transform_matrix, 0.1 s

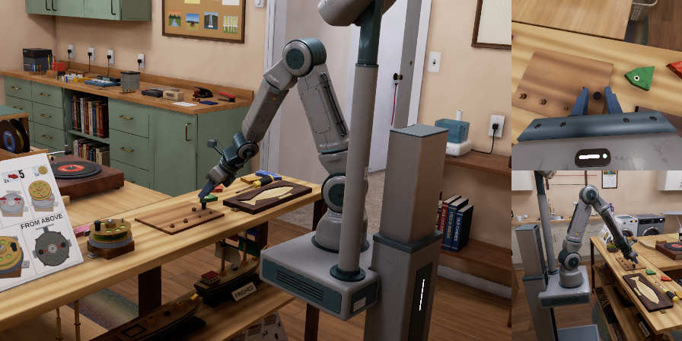R 524 119 64, 55 25 -80, 41 -91 0, 30. Base. Camera -832 1265 658, 67 -68 -28, -70 -71 4
matrix: 0.724 0.413 0.553 0.524 0.329 -0.911 0.250 0.119 0.606 0.001 -0.795 0.064; gripper: 0.030
base: 0.000 0.000 0.000

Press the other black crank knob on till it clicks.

matrix: 0.724 0.412 0.553 0.524 0.329 -0.911 0.248 0.119 0.606 0.002 -0.795 0.065
